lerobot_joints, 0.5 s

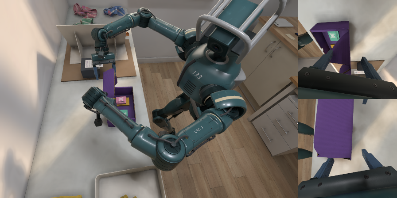R joints 102 35 -98 79 -59 75 -66, 532 -103 187, -4 44 -90, 96 27 9, 82. L joints 103 32 -98 79 121 -74 -63, 529 83 186, -5 -44 -90, 96 -26 7, 82. Torso joints 355. Base. Camera 432 497 815, -15 -57 -81, -99 12 10
{"right_j1.pos": 102.2, "right_j2.pos": 34.5, "right_j3.pos": -97.7, "right_j4.pos": 78.9, "right_j5.pos": -58.8, "right_j6.pos": 75.1, "right_j7.pos": -65.6, "right_grip.pos": 75, "left_j1.pos": 102.6, "left_j2.pos": 32.1, "left_j3.pos": -98.5, "left_j4.pos": 79.1, "left_j5.pos": 121.4, "left_j6.pos": -73.8, "left_j7.pos": -62.5, "left_grip.pos": 75, "t1.pos": 355.1, "forward.pos": 0.0, "left.pos": 0.0, "turn_left.pos": 0.0}

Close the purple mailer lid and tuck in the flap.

{"right_j1.pos": 102.4, "right_j2.pos": 36.2, "right_j3.pos": -97.9, "right_j4.pos": 82.6, "right_j5.pos": -59.5, "right_j6.pos": 74.4, "right_j7.pos": -64.8, "right_grip.pos": 41, "left_j1.pos": 102.9, "left_j2.pos": 36.2, "left_j3.pos": -98.8, "left_j4.pos": 84.9, "left_j5.pos": 119.9, "left_j6.pos": -71.6, "left_j7.pos": -59.5, "left_grip.pos": 34, "t1.pos": 355.1, "forward.pos": 0.0, "left.pos": 0.0, "turn_left.pos": 0.0}
